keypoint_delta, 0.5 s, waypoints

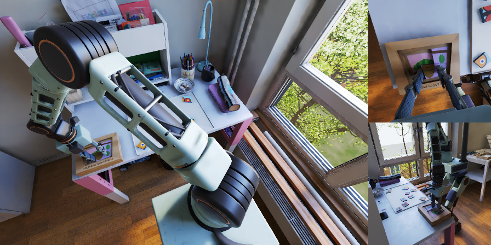R -392 676 298, 10 99 5, 87 -12 48, 42. Base. Head -22 55. Camera 729, 0 82 57, 100 0 0

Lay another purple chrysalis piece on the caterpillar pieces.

R502500500499500501500501500 B500500500
